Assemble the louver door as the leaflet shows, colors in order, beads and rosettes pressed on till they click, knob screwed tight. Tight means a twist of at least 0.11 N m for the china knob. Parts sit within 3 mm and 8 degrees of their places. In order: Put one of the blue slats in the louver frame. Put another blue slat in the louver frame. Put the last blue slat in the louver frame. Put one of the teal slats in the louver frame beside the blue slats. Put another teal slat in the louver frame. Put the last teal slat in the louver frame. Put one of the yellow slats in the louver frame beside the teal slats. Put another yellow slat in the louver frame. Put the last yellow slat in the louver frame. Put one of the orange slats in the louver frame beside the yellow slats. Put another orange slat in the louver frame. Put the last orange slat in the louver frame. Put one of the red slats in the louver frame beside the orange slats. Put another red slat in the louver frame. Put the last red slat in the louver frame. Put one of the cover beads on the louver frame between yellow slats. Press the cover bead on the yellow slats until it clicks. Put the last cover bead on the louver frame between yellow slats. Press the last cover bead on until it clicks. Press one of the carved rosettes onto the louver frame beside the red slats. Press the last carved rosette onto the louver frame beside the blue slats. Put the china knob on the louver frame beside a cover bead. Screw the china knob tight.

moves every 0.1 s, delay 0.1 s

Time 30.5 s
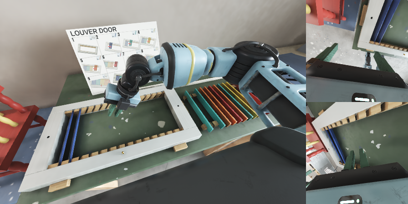C550 R464584306447583483581555521016e566535318 L401556259500600500596500527110e360526197

R562500516502500493500
R562500516501500493500
R562500515501499493500e550493484
R562500515502499493500
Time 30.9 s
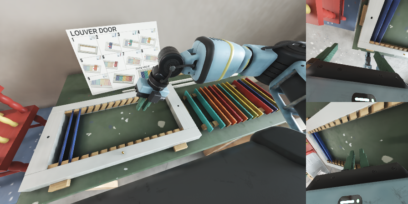C550 R491584312455588485585547522016e589533314 L401556259500600500596500527110e360526198

R563500516502500493500
R563500516501500494500
R563499515501500494500
R563499516501500493500
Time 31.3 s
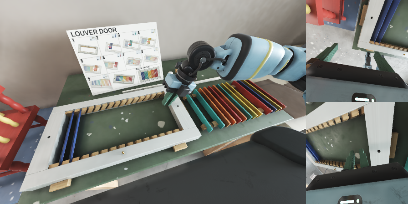C550 R522584320464593488590538524016e614533302 L401557259500600500596500527110e360527197

R563499516501500493500
R564499516502500493500
R563499516502500493500e527498473
R563499516502500493500e523499473
